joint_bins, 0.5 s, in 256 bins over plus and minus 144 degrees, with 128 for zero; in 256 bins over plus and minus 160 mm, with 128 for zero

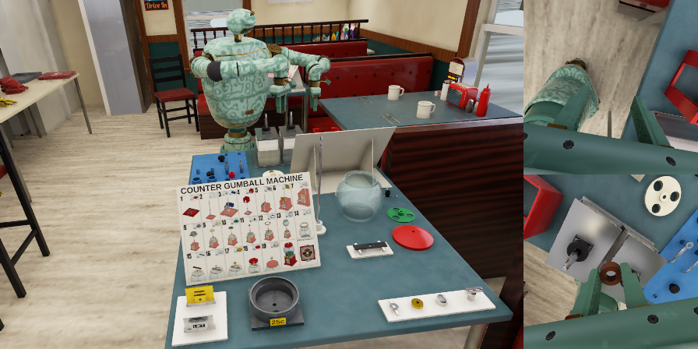R joints 104 18 -90 80 -122 112 10, 541 -70 267, 0 0 -100, 27 -96 0, 26. L joints 74 60 -70 122 118 -117 -20, 413 265 179, 0 1 -100, 87 -49 0, 56. Torso joints 302. Base. Camera 1827 -1095 778, -73 51 -46, 59 81 -4

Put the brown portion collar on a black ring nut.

128 120 128 122 128 128 130 0 128 128 128 128 128 128 128 129 128 128 128 128
